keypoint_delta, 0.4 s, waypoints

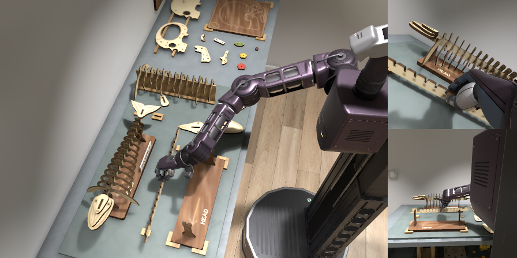R -105 1208 643, -17 96 -22, -95 -11 28, 0, tips 12 34 104, 20 46 105, 5 47 105, -8 34 52, -17 33 47. Base. Camera 1289, 0 81 58, 100 0 0

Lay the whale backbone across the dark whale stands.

R538417488500500499500500499t507534479i496481490m499481489r500500498l500500498 B500500500
